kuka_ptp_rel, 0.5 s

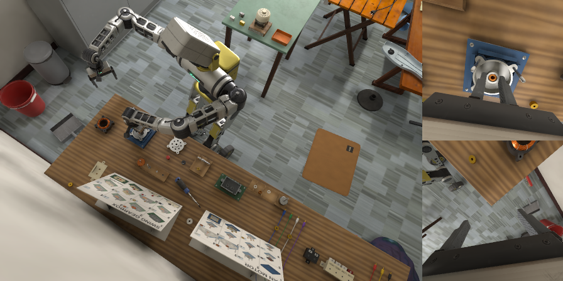R joints 118 73 -117 96 -82 89 -55, 421 -419 162, 0 0 -100, 97 -25 0, 105. L joints 89 -10 -106 58 -83 76 -97, 463 -103 46, 0 0 -100, 26 -97 0, 27. Torso joints 428. Base. Camera 600 582 1394, -27 -25 -93, -72 69 3

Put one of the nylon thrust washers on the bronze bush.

L: PTP_REL {A1 5.98, A2 2.39, A3 3.69, A4 4.28, A5 2.88, A6 4.74, A7 1.81}
